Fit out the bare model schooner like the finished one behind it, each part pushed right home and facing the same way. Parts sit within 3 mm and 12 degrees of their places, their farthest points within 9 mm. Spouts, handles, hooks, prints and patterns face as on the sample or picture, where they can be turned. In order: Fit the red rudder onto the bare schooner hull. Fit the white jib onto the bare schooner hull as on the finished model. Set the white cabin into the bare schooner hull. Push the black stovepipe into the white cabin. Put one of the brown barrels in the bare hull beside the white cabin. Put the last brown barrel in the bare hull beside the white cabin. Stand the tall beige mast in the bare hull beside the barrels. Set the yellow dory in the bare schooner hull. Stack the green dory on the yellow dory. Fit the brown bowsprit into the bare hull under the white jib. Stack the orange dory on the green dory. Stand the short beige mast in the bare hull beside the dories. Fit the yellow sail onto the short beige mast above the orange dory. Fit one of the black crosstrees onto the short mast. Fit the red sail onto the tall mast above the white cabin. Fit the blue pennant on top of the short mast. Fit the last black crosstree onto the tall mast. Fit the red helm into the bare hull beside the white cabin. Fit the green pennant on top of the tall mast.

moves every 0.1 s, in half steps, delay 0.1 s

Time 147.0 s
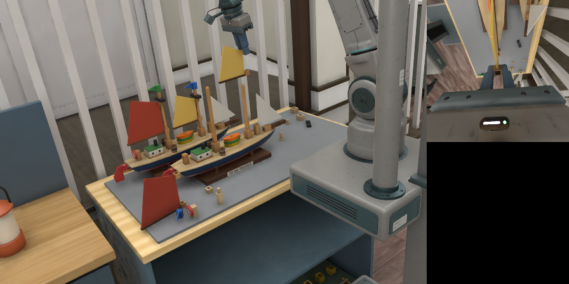C525 R516581590518598512447500585017e571508527

R490524484
R497520495
R500510502
R500504502
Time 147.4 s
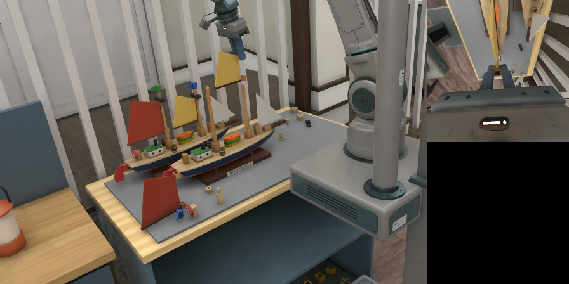C525 R513585586518598511447500585017e570508526

hold
hold
R500506500
R500512500
R502518500
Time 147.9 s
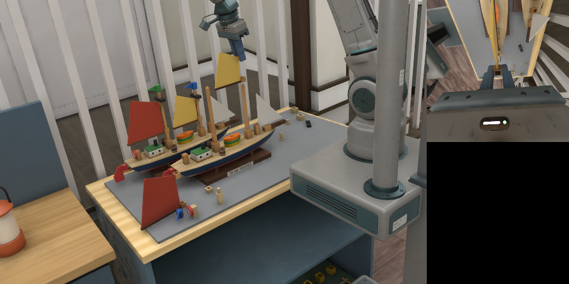C525 R513585586518598511447500585017e570508527

R502518500
R500518500
R500516500
R500514500
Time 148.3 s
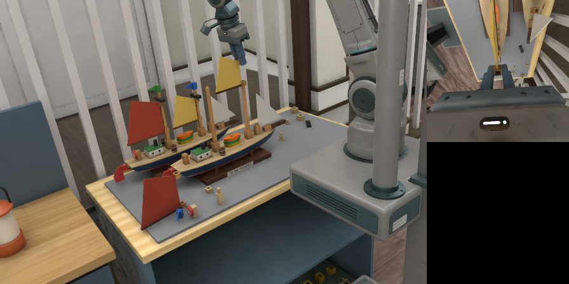C525 R513589586518598512447500585017e570509527

R500510500
hold
hold
R500514500
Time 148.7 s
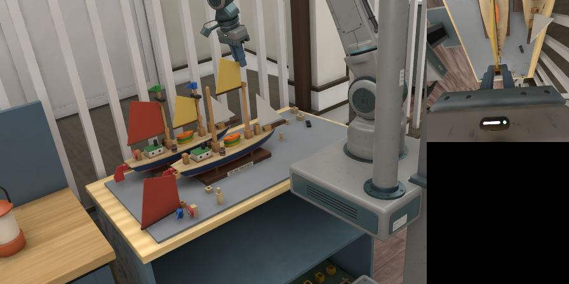C525 R513590586518598512447500585017e570509528

R500522500
R500532500498498500500
R500536500
R500546500
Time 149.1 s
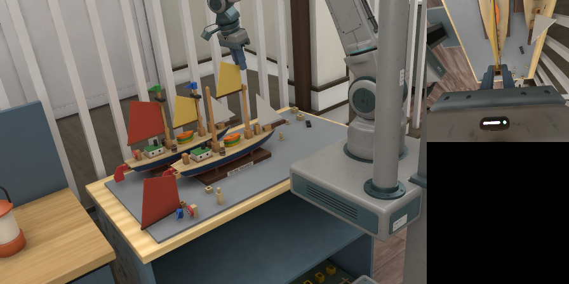C525 R513593586518598512446500584017e569509528

R500554500
R500558500
R500560500
R500560500
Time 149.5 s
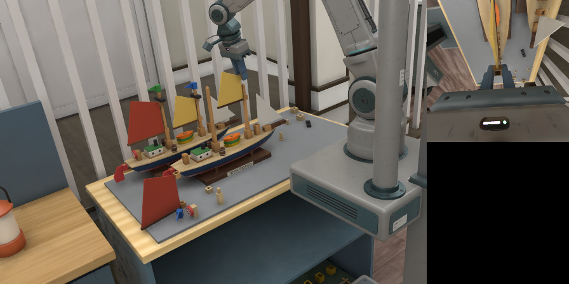C525 R513603586518598511446500584017e567510530

R500560500
R500560500
R500560500498498500500
R500560500
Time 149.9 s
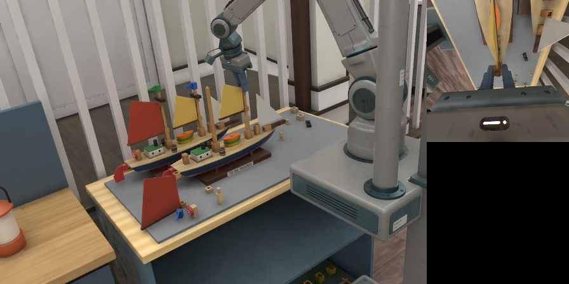C525 R513613586518598511446500584017e564512534

R500558500
R500548500500500500500
R500534500
R500518500
